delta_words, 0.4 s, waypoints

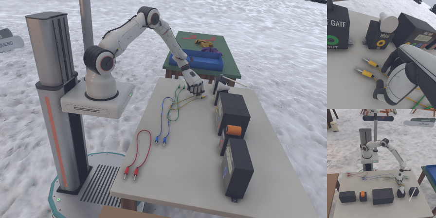R 285 690 1405, 12 99 12, 68 0 -73, 12, tips 25 43 155, 25 91 157, 9 62 105, -14 57 94, -30 55 85. Base. Camera 716, 4 51 86, 100 -8 0

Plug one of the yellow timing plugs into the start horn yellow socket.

R right 24 down 5 away 18 ccw 3 tipright 1 close 6t500503500i501494500m500500500r500500500l500500500 B500500500
